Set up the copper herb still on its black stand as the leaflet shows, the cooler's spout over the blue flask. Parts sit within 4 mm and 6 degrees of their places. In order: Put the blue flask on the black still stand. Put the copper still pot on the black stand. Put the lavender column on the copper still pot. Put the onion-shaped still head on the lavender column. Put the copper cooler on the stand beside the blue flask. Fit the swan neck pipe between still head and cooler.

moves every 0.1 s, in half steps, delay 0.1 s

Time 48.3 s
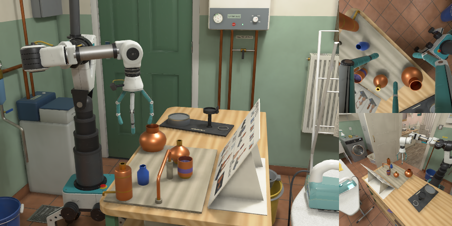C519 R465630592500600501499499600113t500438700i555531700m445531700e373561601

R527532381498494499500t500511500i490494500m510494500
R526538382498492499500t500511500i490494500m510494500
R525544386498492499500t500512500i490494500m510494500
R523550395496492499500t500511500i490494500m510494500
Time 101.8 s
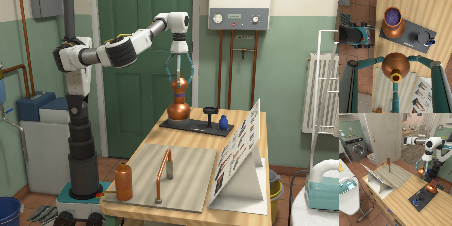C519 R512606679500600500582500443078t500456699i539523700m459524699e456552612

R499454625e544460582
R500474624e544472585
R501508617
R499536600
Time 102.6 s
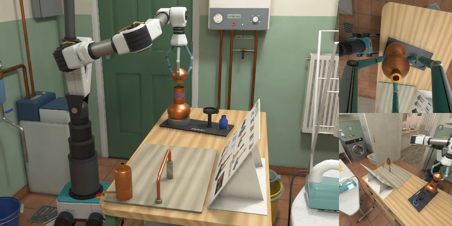C519 R513607711500600500582500443078t500456699i539523700m459524699e468549633

R497500503
hold
hold
hold
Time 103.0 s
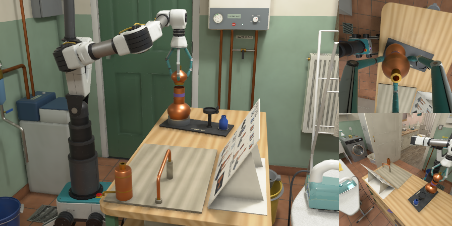C519 R513608711500600500582500443078t500456699i539523700m459524699e468549632

R499504502i475485494m526484494
R497510500
R496516502
R496516502
R497516503
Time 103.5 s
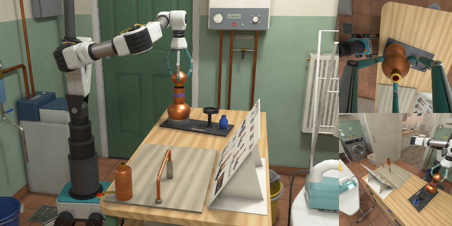C519 R513610711500600500582500443078t500456699i539523699m459524699e468551632

R497516503
R497516503
R499514502
R499508502
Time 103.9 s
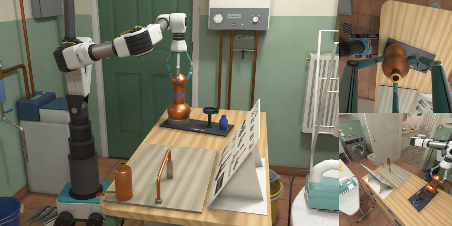C519 R513613711500600500582500443078t500456699i539523699m459524699e468553632

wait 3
R497498503t500514498i482488496m520488496
Rt500505499i494496499m507496499
Rt500499500i500501500m499500500
Rt500499500i501501500m499501500
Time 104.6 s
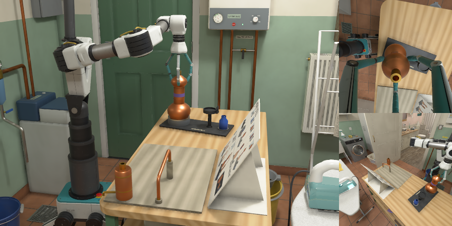C519 R513614711500600500582500443080t500455699i540523699m459524699e468553631

Rt500499500i501501500m499501500
Rt500498500i502501500m499501500
Rt500493500i504502500m496502500
Rt500488500i509505500m490505500
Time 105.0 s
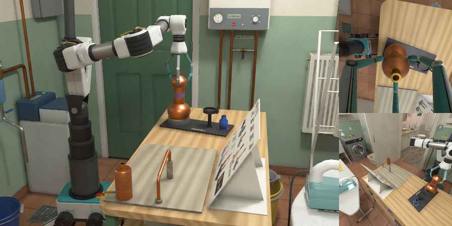C519 R513614711500600500582500443087t500452699i543526699m456526699e468553632

Ri508504500m492504500
Rm496502500
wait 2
R497494503
R497478503
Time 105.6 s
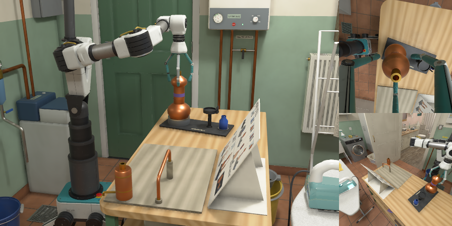C519 R513614711500600500582500443105t500442699i550529699m449530700e468553632

R497454503
R497424500
R495404496e486450504
R488408467500504500500
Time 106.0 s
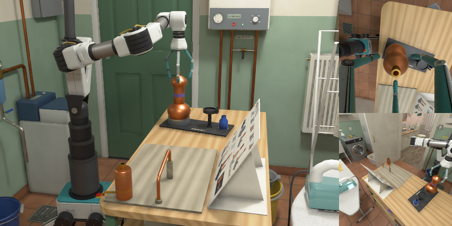C519 R513606711500600500582500443105t500442699i550529699m449530700e467548633

R477426433500508500500
R468464397500512500500
R462494379500514500500
R461514370500514500500
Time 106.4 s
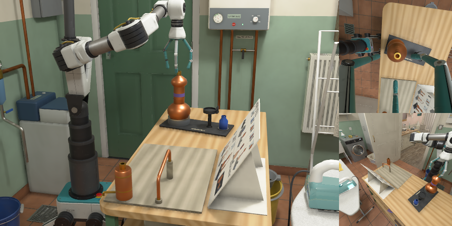C519 R510595702501600500580500440105t500442699i550529699m449530700e462544625

R458520371499514502500
R458522371499514502500
R458522371499514502500e418526408
R460522372497514500500
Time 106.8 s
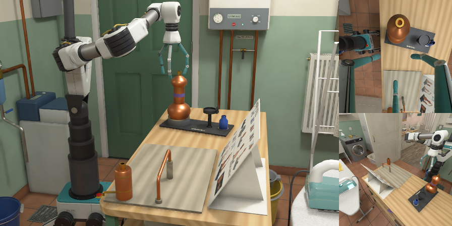C519 R502599676501600501574500432105t500442699i550529699m449530700e447550603

R460520372497514500500
R460520372499516502500
R458520371499516502500
R459520369500514500500
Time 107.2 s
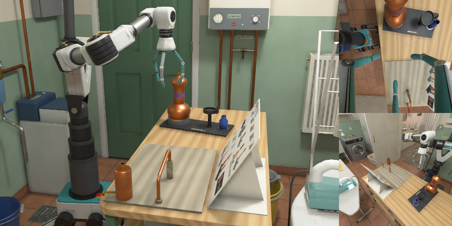C519 R497602656501600500568500427105t500442699i550529699m449530700e435554592

R458520371498514499500
R458522371499514502500
R458520371497514500500
R461520370499514502500e402532465
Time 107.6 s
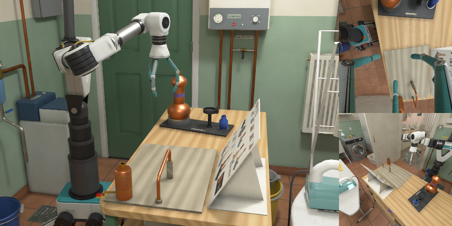C519 R489607630501600500561500421105t500442699i550529699m449530700e414563580

R461520370498514499500e405526472
R459520369499514502500
R458522371497514500500
R458520371497514500500
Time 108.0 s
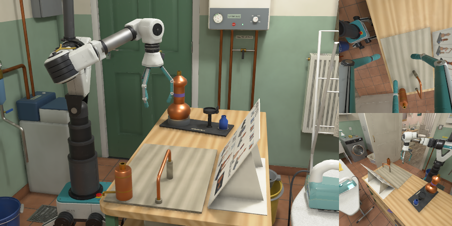C519 R483610610501600501555500416105t500442699i550529699m449530700e402566577

R458520371498514499500
R458520371500516500500
R459520369500516500500
R461520370497514500500
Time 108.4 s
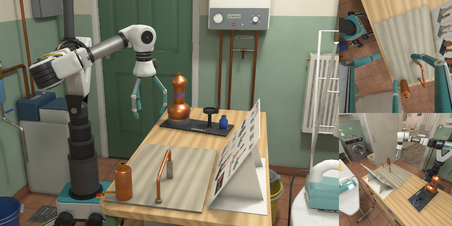C519 R476614587501600501548500412105t500442699i550529699m449530700e389571575

R460520372497514500500
R460520372497514500500
R458522371497514500500
R460526372497514500500
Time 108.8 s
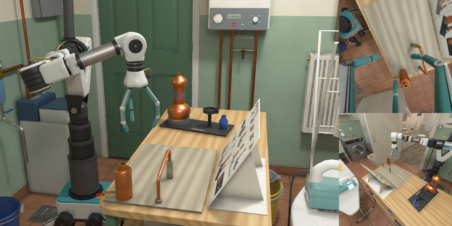C519 R469619562500600501539501408105t500442699i550529699m449530700e380573574

R460534375497514500500
R464544383498514499500
R466552395498514499500
R473548419498512499500
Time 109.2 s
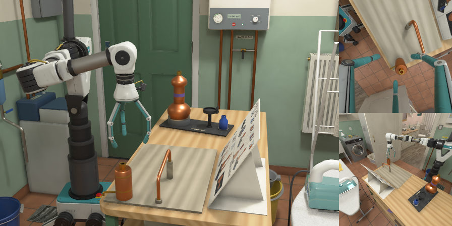C519 R462626540500600501531501405105t500442699i550529699m449530700e378574574

R480538445497508500500
R489520473
hold
R497498500
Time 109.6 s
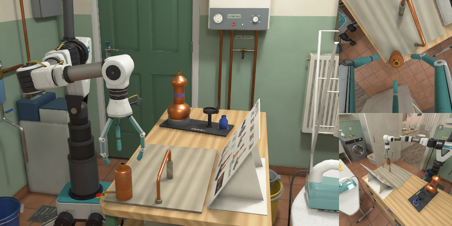C519 R459632530500600500527500404105t500442699i550529699m449530700e378574574

hold
hold
R500516503t500506500i495497500m505497500
R500534503t500512500i490494500m510494500
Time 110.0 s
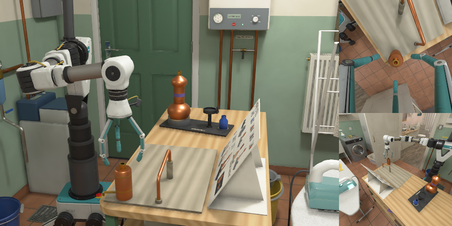C519 R459633530500600500527500404103t500443699i550529699m450529700e378574574

R500552503m510494500
R500558503i493496500m507496500
R500556503i499499500m501499500
R497548503i500499500m501500500
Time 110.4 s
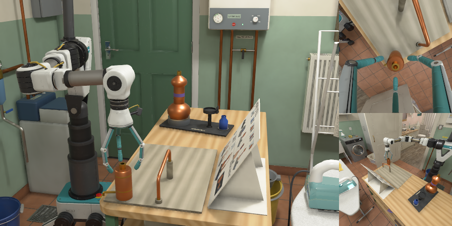C519 R460643530500600500527500404080t500453699i540523699m460523700e378575574

R497528503
hold
R497500503
hold
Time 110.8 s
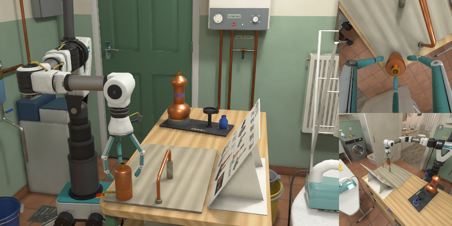C519 R460647530500600500527500404081t500453699i541523699m460524700e377575574

hold
Rt500505500i495498500m504497500
hold
Rt500505500m504497500
Rt500505500i496498500m504497500
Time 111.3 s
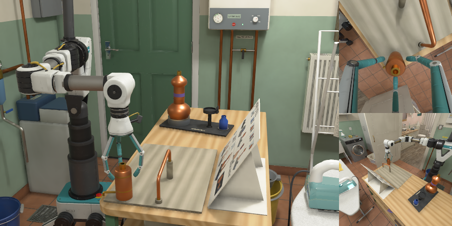C519 R459647530500600500527500404071t500458699i536521699m463521700e377575574

Rt500505500i496497500m504498500
Rt500505500i496497500m505498500
Rt500505500i496497500m505498500
Rt500504500i496498500m504497500
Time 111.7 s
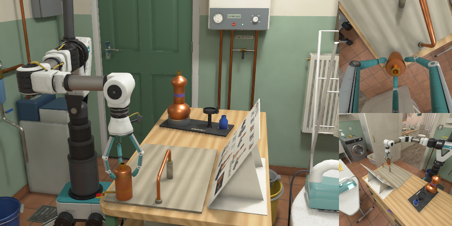C519 R459647530500600500527500404060t500465699i532518699m469518700e377575574

Rt500504500i496498500m504497500
Rt500499500i496498500m504497500
Rt500503499i496498499m504498499
Rt500511498i487493497m513492497
Rt500519495i478488493m522488493
Rt500520495i475486492m525486492
R497490503
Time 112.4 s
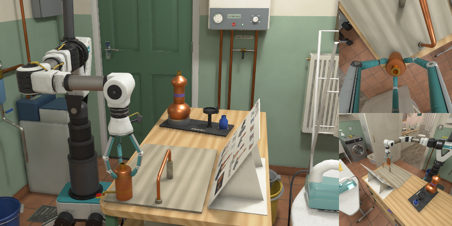C519 R459647530500600500527500404052t500468699i528517699m472516699e377575574

R497478503i476485492m525485492
R497460503
R499442504
R499434504
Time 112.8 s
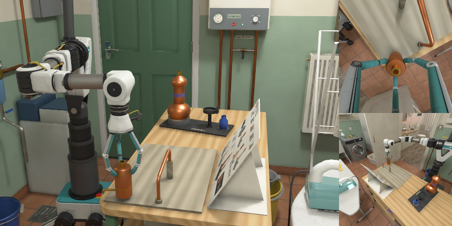C519 R459642530500600500527500404052t500468698i528517699m472516699e377575574

R499438504
R499454502
hold
R497486503
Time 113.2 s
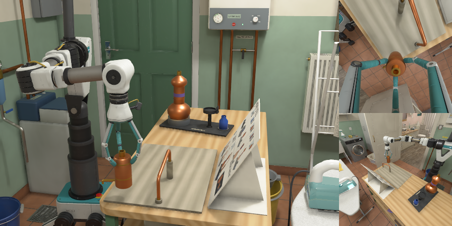C519 R460635530500600500527500404052t500468698i528517699m472516699e378574574

hold
hold
hold
R506486515500494500500
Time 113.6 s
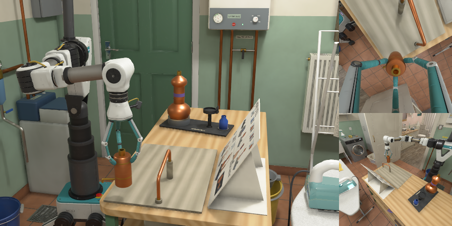C519 R459634530500600500527500404052t500468698i528517699m472516699e378574574

R514476530500486500500
R527468555500472500500
R538466574500464500500
R545468591500456500500
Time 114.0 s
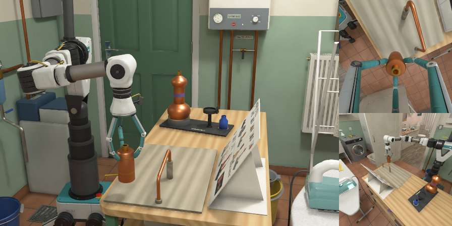C519 R464631537500600500539500408052t500468698i528517699m472516699e379574574

R552472598500454500500
R553476602500452500500
R555478604500452500500
R553478602503452500500
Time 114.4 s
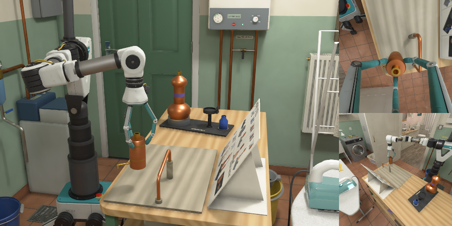C519 R472627551500600499560499420052t500468698i528517699m472516699e383573574

R553476602503452500500
R553476602503452500500
R553476602500452500500
R553478602500452500500e557490505
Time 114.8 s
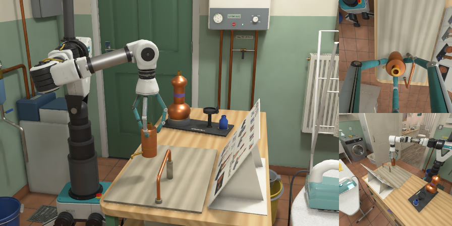C519 R481624569500600500580500441052t500468698i528517699m472516699e390573575

R553478602500452500500e559488507
R553476602501452498500
R553478602501452498500
R555476601501452498500
